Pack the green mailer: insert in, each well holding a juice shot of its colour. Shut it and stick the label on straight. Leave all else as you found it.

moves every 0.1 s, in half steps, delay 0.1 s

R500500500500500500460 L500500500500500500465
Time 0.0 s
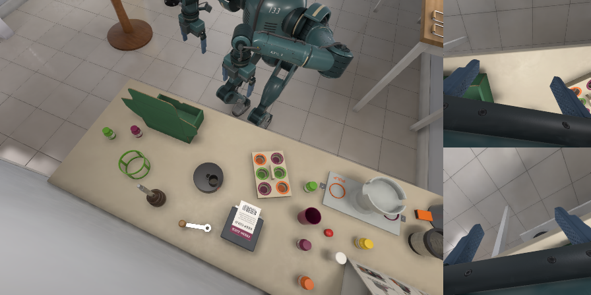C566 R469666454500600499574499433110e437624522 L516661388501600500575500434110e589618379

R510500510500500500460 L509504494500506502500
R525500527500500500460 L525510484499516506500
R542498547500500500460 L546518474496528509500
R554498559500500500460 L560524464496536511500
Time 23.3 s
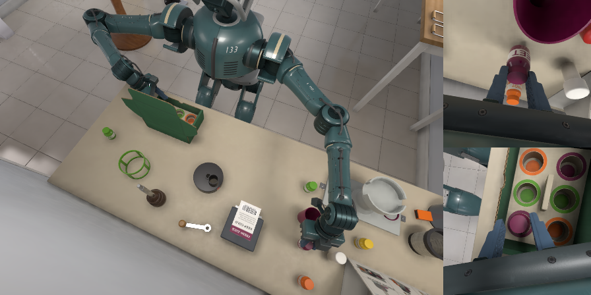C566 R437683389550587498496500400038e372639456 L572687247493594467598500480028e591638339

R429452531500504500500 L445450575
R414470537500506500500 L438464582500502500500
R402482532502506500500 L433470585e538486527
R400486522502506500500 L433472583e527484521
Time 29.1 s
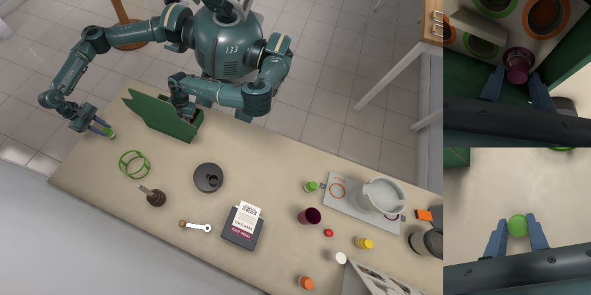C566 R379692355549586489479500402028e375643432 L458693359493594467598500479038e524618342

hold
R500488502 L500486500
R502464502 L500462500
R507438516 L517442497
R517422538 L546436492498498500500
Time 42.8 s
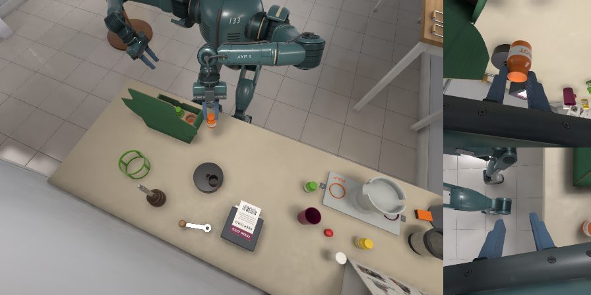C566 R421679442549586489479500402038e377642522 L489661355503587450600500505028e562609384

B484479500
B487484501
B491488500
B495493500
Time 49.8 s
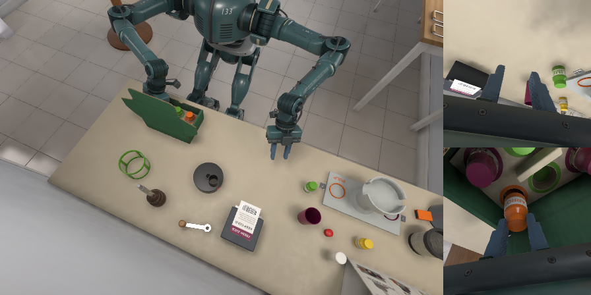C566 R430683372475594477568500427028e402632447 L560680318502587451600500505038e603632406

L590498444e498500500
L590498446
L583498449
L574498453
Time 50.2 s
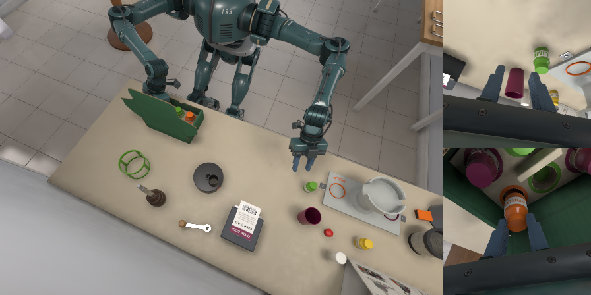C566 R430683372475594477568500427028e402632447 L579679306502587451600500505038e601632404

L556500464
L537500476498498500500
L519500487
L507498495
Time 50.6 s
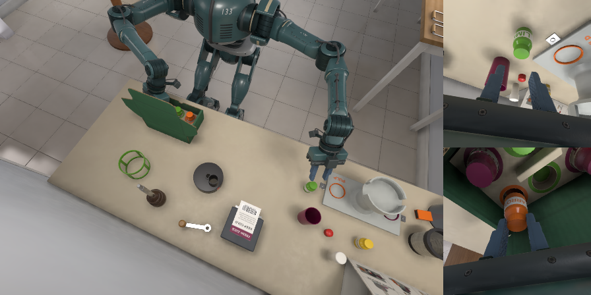C566 R430683372475594477568500427028e402632447 L590679300502587450600501505038e598633401

hold
L500500500
R500502500 L500504500500500500506
R500510502 L500520498
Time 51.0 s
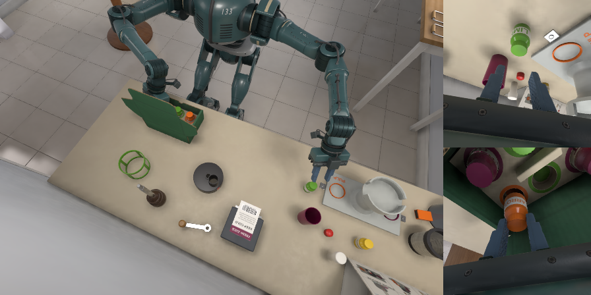C566 R430683372475594477568500427028e402632447 L590679299502587450600500505041e598633401

R498518502 L499536496
R498522502 L499544494
R500522500 L499544494
R500524500 L499538494
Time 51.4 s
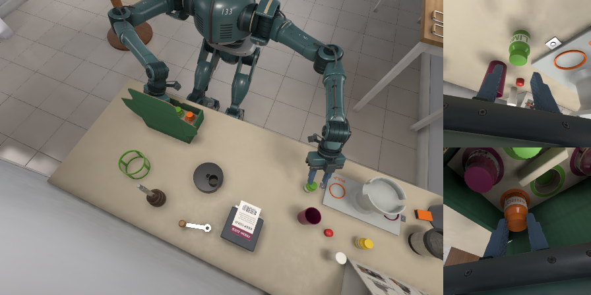C566 R430687372475594477568500427028e401634447 L590688298503587450600500505044e597636400

R500524500 L499530494
R500516500 L499524494
L499522494
hold
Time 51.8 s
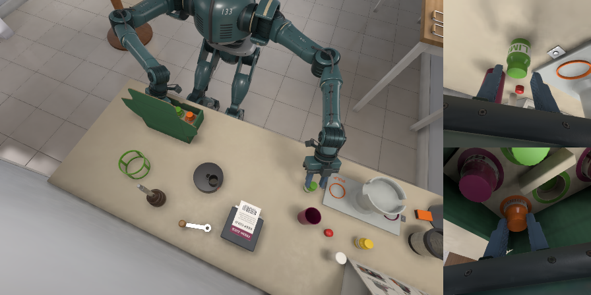C566 R430691372475594477568500427028e401636447 L590694297502587450600500505044e595639399

R500500500 L500504498
hold
L500500500
R500500500500500500510 L500500500500500500480
hold
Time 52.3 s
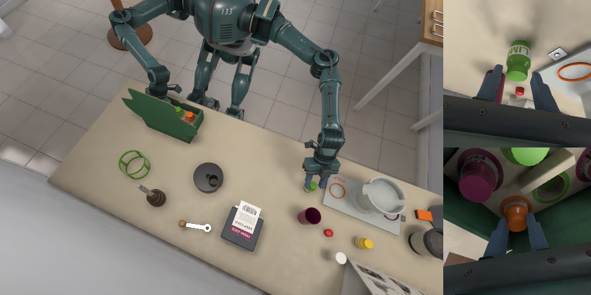C566 R430691372475594477568500427030e401636447 L590694297502587450600500505040e595639399

hold
hold
R500496500 L500496502
R500478500 L498476502e500484500
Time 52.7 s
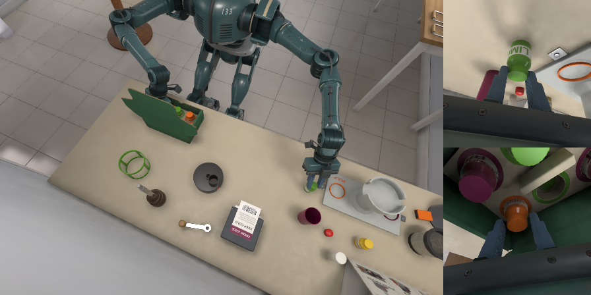C566 R430691372475594477568500427038e401636447 L590694297502587450600500505028e595639399

R500456502 L491454506500500500496
R493436513501506494500 L465442524
R485430528503514486500 L439446541
R477436548503526474500 L421456554
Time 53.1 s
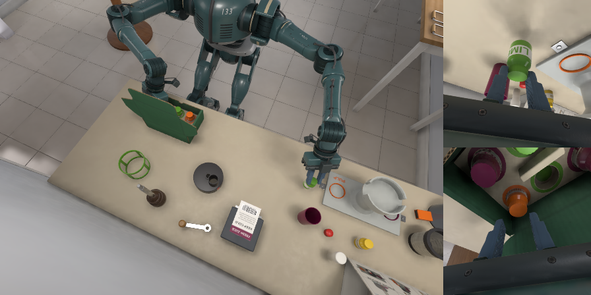C566 R429679375479595479564497424038e399631449 L583684301502587450600500505028e599634402

R470446563504534466500 L414470559
R467452569507536463500 L411478561e513484515
R467452569507538461500 L409480562e504478509
R466454559507538461500 L409480562e498484502
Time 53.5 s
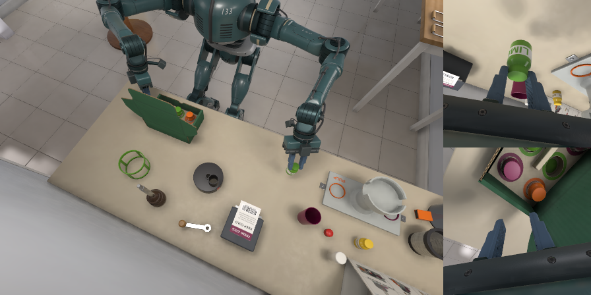C566 R422668389500599486541487410038e387630461 L564678314503586450600500506028e602630405

R465456546507538463500 L409480562e493488497
R464460528507536463500 L409480560e483482491
R464462509505536462500 L409478560e478478488
R463468491505538462500 L409478560e472478485
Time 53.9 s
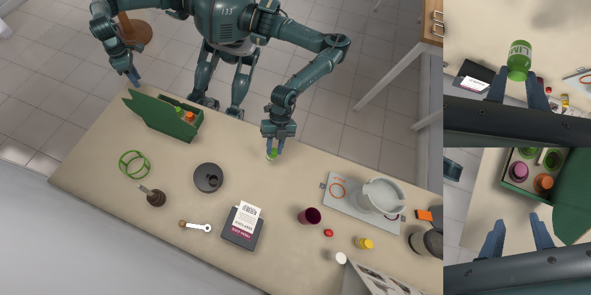C566 R414659395524596487511484402038e380631470 L545673326503586450600500506028e599627404

R466472477507538463500 L409480560e466474483
R466476463507538463500 L409480560e459470482
R467478451505536462500 L407480560e451470479
R464480440505536464500 L406484556e443468477
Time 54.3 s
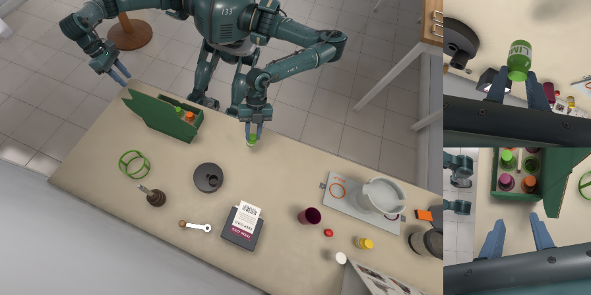C566 R407653388546587482480490403038e382632468 L525669339503586450600500506028e591621400

R465482436504534468500 L404488555e435468478
R474488446505526474500 L402488553e427470478
R481492462503518482500 L401490548e420472481
R492496480 L398494544e414474482
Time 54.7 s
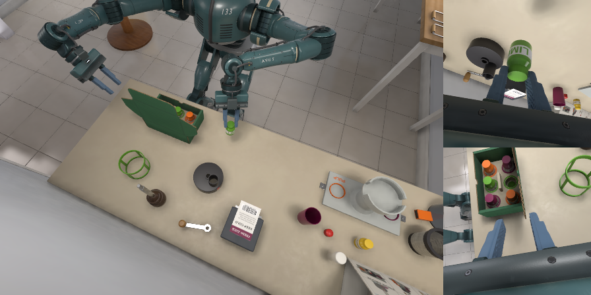C566 R401650377559577475460500408038e388632459 L504666350503586450600500506028e575614395

L396496541e407480484
L397500538e402484490
R498502500 L394504533e400492493
L393508529e396498499
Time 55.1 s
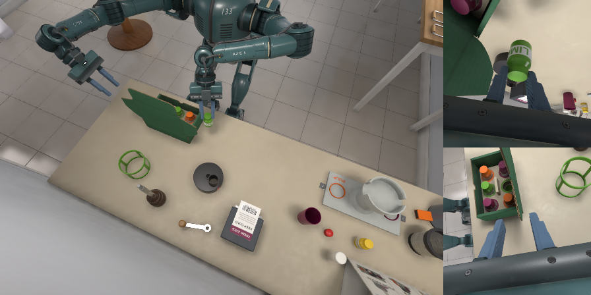C566 R401650376559577474459500409038e389631459 L482666357503586450600500506028e555611392

L394512525e395504505
L392514522e394510511
L392514520e393514516
L401520520e405522519
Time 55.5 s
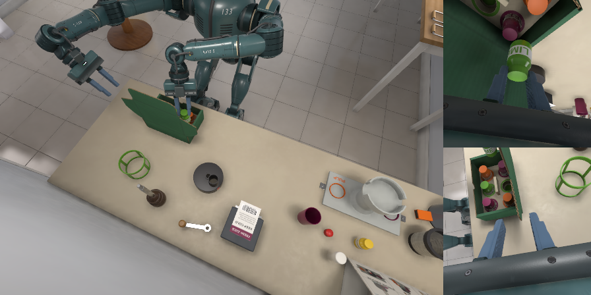C566 R401650376558577474459500409038e389631459 L459669362503586450600500506028e532612394

L411530518e413528520
L437546510e438530515
L464558505
L488556500
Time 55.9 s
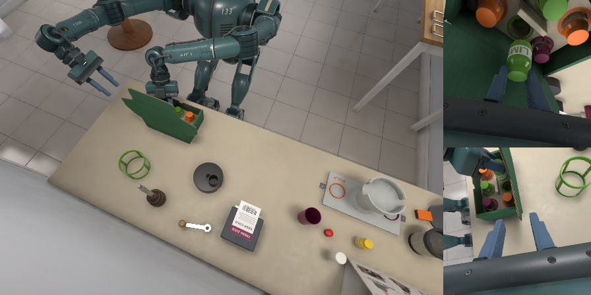C566 R401650376558577474459500409038e389631459 L445678364503586450600500506028e517619397

L498544500
L500524500
L500508500502500500500
hold
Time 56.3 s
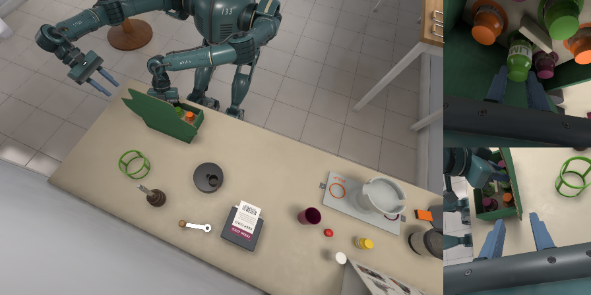C566 R401650376558577474459500409038e389631459 L445684364502586450600500505028e517622396

hold
L502508500
L502518500
L500524500
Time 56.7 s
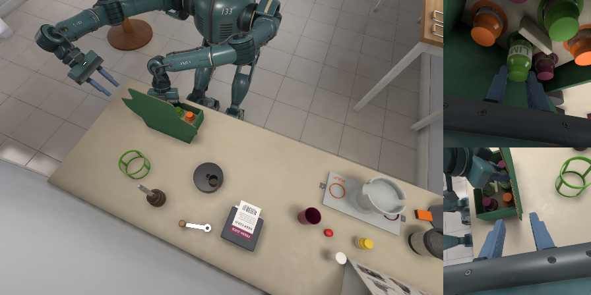C566 R401650376558577474459500409038e389631459 L445686364502587450600500506028e517623396

L500524500
L500526500
L500524500
L500516500
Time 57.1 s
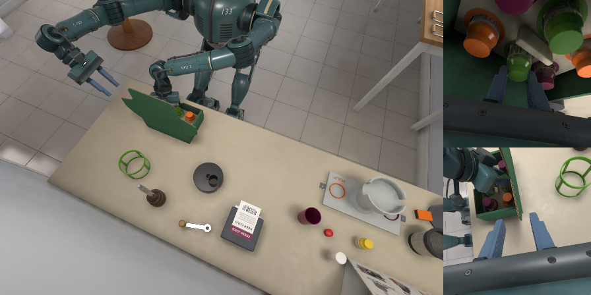C566 R401650376558577474459500409038e389631459 L445691364502587450600500506028e516626395

hold
hold
hold
R500500500500500500486 L500500500500500500510
hold
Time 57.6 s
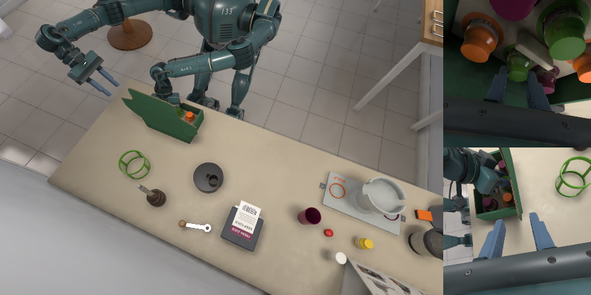C566 R401650376558577474459500409038e389631459 L445692364502587450600500505029e516626395

hold
hold
hold
hold
R506500503497494504500 L500486500
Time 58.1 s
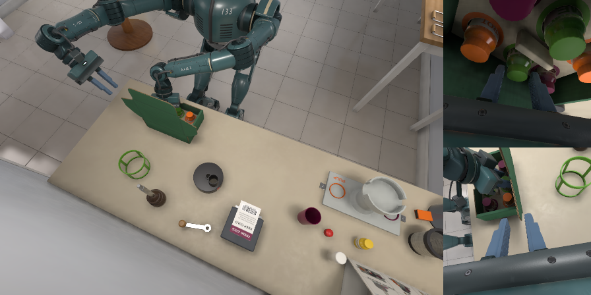C566 R401650376558577474459500409024e389631459 L445692364502587450600500506038e516626395

R518500512496484511500 L500464500e503474507
R531504520492470521500 L508448501502504500500
R544510527489458528500 L520446504504510499500
R549520530488452532500 L541460508509518498500
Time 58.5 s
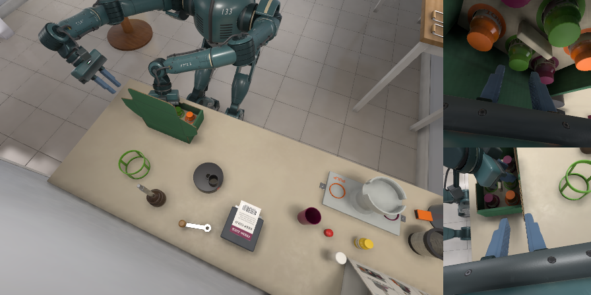C566 R405650379553582479474492404024e387631461 L446684365501587451600500503038e520621395

R549530532488450532500 L563480512513526496500
R543536529490450533500 L575496514517530497500
R536536523489450535500 L577502515517530495500
R527534519487448534500 L573502514517530495500e588498484
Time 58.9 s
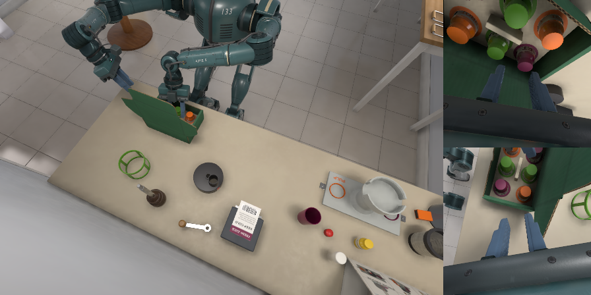C566 R415657385538592488513482403024e386632462 L459681367495592460599499484038e538619390

R523534517487448534500 L570502515519532495500
R521536516488450532500 L564502514517530497500
R524538513488450532500e500496502 L553502510513522496500
R522540512487450534500 L533500506509514498500
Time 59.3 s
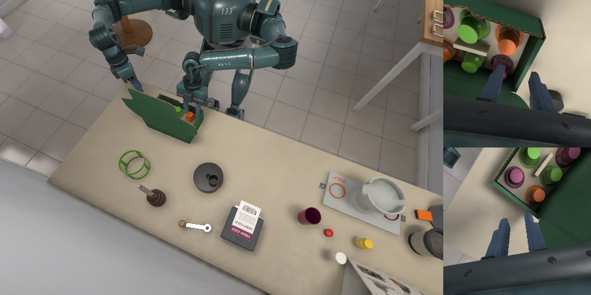C566 R420665389518598489552481417024e385632463 L473681371489596473593500463038e555620389

R522544512487450534500
R522544512488452532500
R520544512490454531500
R519538510491462527500
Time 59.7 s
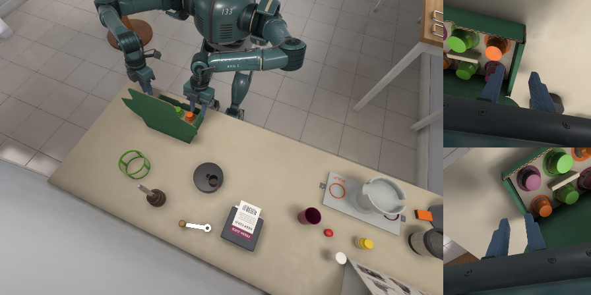C566 R425674391498598482582491443024e385633463 L476681371489597476591500459038e557620389

R515528507492472519500
R507518503496482511500
hold
R502502500
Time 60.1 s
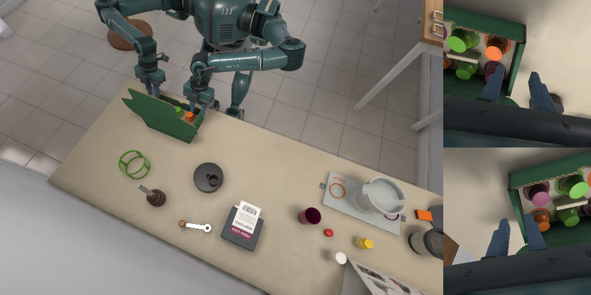C566 R427679393489597476591500460024e385633463 L476681371489597476591500459038e556620389

hold
hold
R513500486498500500540 L524492504
R530502469496500501540 L549484509
R550504452495500503540 L575472512500500500500e574486516
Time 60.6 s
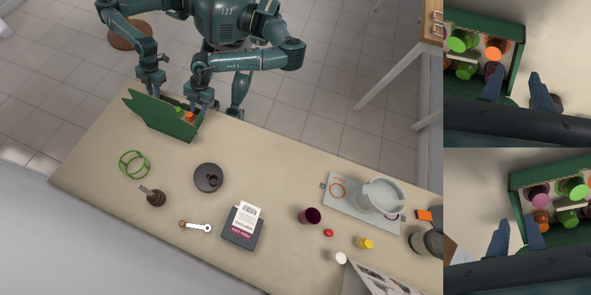C566 R429680391490596475591500460030e387633460 L479680372489597476591500459038e562620389

R560506440493502503537 L591468515
R563508437491502502500 L595466516
R560510442491500504500 L586468516
R545518456 L567476513
